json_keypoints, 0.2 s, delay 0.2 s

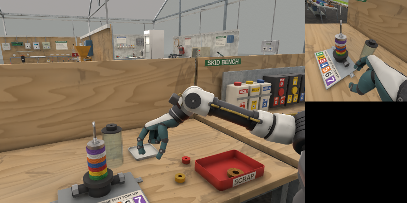R 488 -316 91, 5 40 -92, 99 -13 0, 47, tips 15 17 124, 23 78 125, 6 79 125, -10 40 65, -21 39 59. Base. Camera 227 232 413, 41 -88 -24, -91 -41 -1
{"arm": {"points": [481.9, -363.5, 201.4, 455.2, -311.5, 91.4, 521.5, -320.0, 91.6], "thumb": [15.4, 17.0, 124.1], "index": [23.3, 78.4, 124.8], "middle": [5.9, 79.1, 124.9], "ring": [-10.1, 40.1, 65.4], "little": [-21.3, 39.5, 59.0]}, "base": [0.0, 0.0, 0.000]}

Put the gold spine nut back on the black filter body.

{"arm": {"points": [448.4, -366.3, 185.4, 411.6, -345.0, 67.9, 480.2, -337.6, 68.1], "thumb": [15.5, 14.9, 124.0], "index": [23.4, 78.7, 125.8], "middle": [5.9, 79.1, 125.7], "ring": [-10.1, 40.1, 66.3], "little": [-21.3, 39.5, 60.0]}, "base": [0.1, 0.0, 0.000]}
